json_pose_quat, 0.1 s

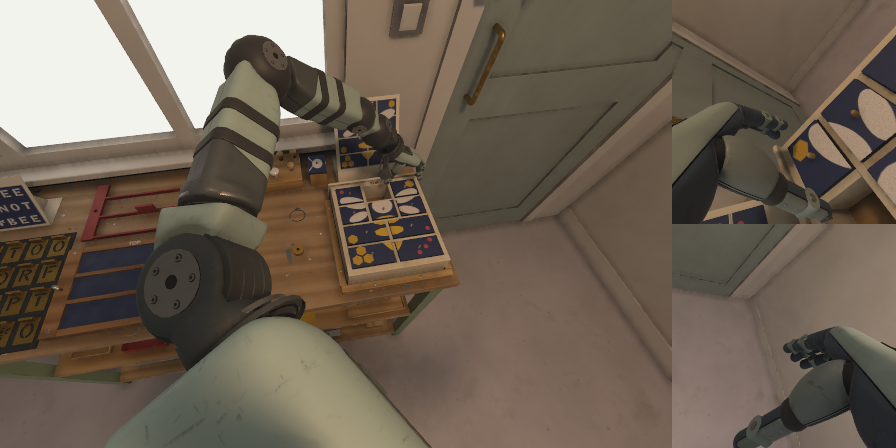R 430 -357 359, 0 0 -100, 100 0 0, 81, tips 13 -10 103, 18 89 104, 3 90 105, -11 90 102. L 587 299 115, 2 2 -100, -86 50 0, 78, tips 13 6 105, 20 -85 106, 5 -85 105, -8 -34 55. Base. Head 47 58. Camera 102 50 714, 36 38 -85, 73 -69 0
{"right": {"position": [0.430, -0.357, 0.359], "rotation": [0.001, -0.707, -0.707, 0.001], "gripper": 0.081, "thumb": [0.013, -0.010, 0.103], "index": [0.018, 0.089, 0.104], "middle": [0.003, 0.090, 0.105], "ring": [-0.011, 0.090, 0.102]}, "left": {"position": [0.587, 0.299, 0.115], "rotation": [0.013, -0.498, 0.867, 0.006], "gripper": 0.078, "thumb": [0.013, 0.006, 0.105], "index": [0.020, -0.085, 0.106], "middle": [0.005, -0.085, 0.105], "ring": [-0.008, -0.034, 0.055]}, "base": [0.000, 0.000, 0.000], "head": [0.816, 1.019]}

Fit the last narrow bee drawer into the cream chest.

{"right": {"rotation": [0.001, -0.707, -0.707, 0.000]}, "left": {"position": [0.560, 0.334, 0.119], "rotation": [0.012, -0.579, 0.816, 0.007], "index": [0.019, -0.084, 0.106]}, "head": [0.814, 1.018]}
